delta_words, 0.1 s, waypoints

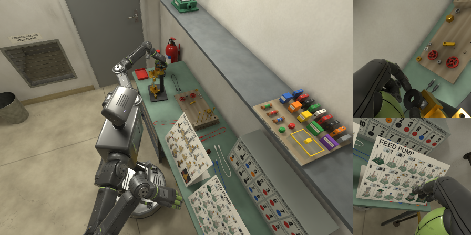R -6 908 217, 0 100 0, 100 0 -7, 96, tips 15 -12 123, 21 106 124, 4 106 125, -13 107 122, -28 104 102. L -86 1004 1276, 2 100 2, -100 2 2, 16, tips 17 -25 107, 18 -67 108, 6 -45 65, -10 -42 58, -22 -41 53. Base. Camera 2114, 3 80 60, 100 -4 0

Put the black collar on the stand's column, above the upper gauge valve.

R right 0 tipaway 0t500500500 L down 2 near 1 tipaway 0 close 15t500498499i501504499m500500500r500500500l501501501 B500500500
